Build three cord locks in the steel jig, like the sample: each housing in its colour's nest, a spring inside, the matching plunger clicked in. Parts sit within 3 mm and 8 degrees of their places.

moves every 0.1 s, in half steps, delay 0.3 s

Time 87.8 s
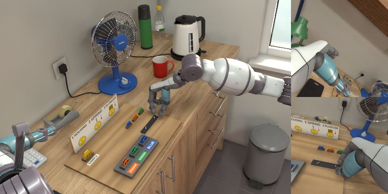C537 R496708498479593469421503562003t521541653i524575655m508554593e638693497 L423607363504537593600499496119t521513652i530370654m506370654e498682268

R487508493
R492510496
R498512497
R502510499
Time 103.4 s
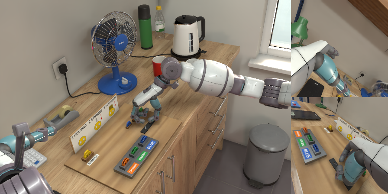C537 R484712485499597475401496489003t524541633i527575636m508554593e618692495 L423607363504537593600499496119t521513652i530370654m506370654e498682268

R496508491500490500500
R497508492500492500500
R498508497500496500500
R499508498
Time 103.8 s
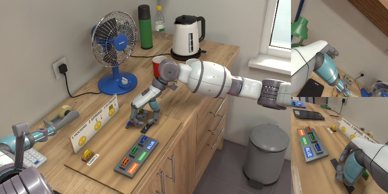C537 R483714483500597475402496482003t524541633i527575636m508554593e616692494 L423607363504537593600499496119t521513652i530370654m506370654e498682268

R500508500
R500510500
R500510500
R500500500
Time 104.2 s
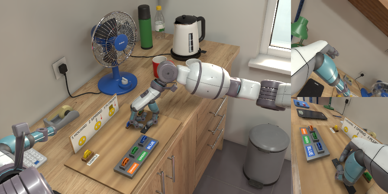C537 R482716483501597476402496478003t524541633i527575636m508554593e615693494 L423607363504537593600499496119t521513652i530370654m506370654e498682268

hold
hold
hold
hold
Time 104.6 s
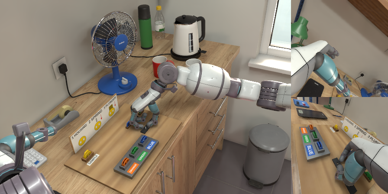C537 R482716482501597476402496478003t524542633i527575636m508554593e615693494 L423607363504537593600499496119t521513652i530370654m506370654e498682268

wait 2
Rt500501500i500498500
Rt500505500i501495500
hold
Rt500504500i501494500
Rt500503500i500495500
Rt500503500i500495500
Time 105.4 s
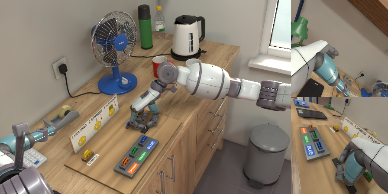C537 R482716482501597476402496478001t524543633i527573636m508554593e615693494 L423607363504537593600499496119t521513652i530370654m506370654e498682268

Rt500504500
R500502500t500504500
Rt500501499i500498499m500500499
Rt500502498i501496497m500500496
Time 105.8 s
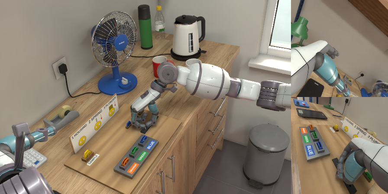C537 R482716482501597476402496478000t524548634i528566636m508554593e615693494 L423607363504537593600499496119t521513652i530370654m506370654e498682268

hold
Rt500503498i501495497m500500496
R500500500i501495498m500500496
hold
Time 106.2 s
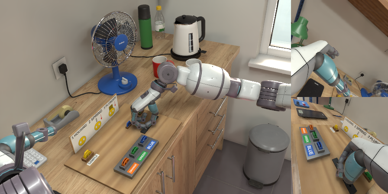C537 R482716482501597476402496478000t524548633i528566636m509554591e615693494 L423607363504537593600499496119t521513652i530370654m506370654e498682268

Rm500500496
hold
R500492500501500502500t501504498m500500496
R499478498502498503500
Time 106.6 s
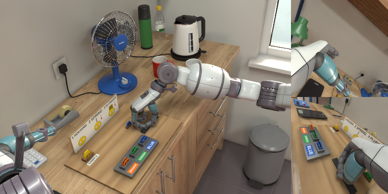C537 R482716482501597476402496478000t524548633i528565636m509554587e615693494 L423607363504537593600499496119t521513652i530370654m506370654e498682268

R497468490510494507500
R496464475521490514500i500496498m500501498
R492466456531484521500
R489466443539480528500
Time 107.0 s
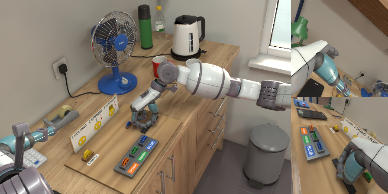C537 R482715482500597476403495478000t524547633i528565636m509554583e615693494 L423607363504537593600499496119t521513652i530370654m506370654e498682268

R485468431543478533500
R484470424547476535500
R482472421550474535500
R482476421551474537500
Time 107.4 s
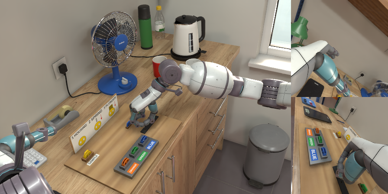C537 R480708476489599495406488467000t524547633i528565636m509555581e616692495 L423607363504537593600499496119t521513652i530370654m506370654e498682268

R482480421551474537500
R484482419551472537500
R481482419552472538500
R480488422550474539500
